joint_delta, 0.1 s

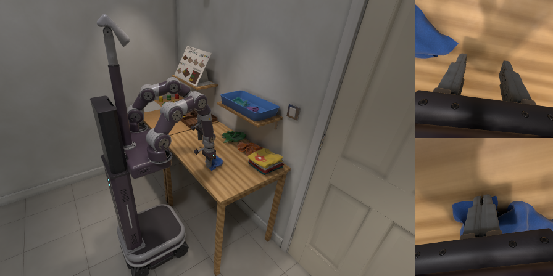R joints -5 34 35 99 1 12 4, 403 -156 14, 1 0 -100, 0 100 0, 3. L joints -20 34 28 81 0 37 20, 470 38 88, 0 0 -100, 0 100 0, 52. Torso joints 672. Base. Camera -294 -1190 951, 48 72 -50, 84 -54 2

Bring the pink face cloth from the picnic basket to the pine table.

R501500499501484504492501 L486511496489500505514497 B500500500
